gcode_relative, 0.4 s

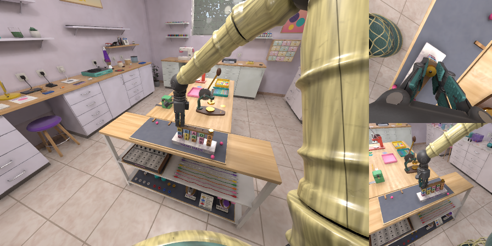R 717 -116 157, 0 0 -100, 96 -29 0, 21. Base. Head -12 36. Camera 136 -18 578, 79 -17 -59, -21 -98 0

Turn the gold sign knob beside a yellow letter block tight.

G91 G1 X-0.3 Y0.1 Z-0.2 A-0.2 B0.1 C-2.2 S32.8
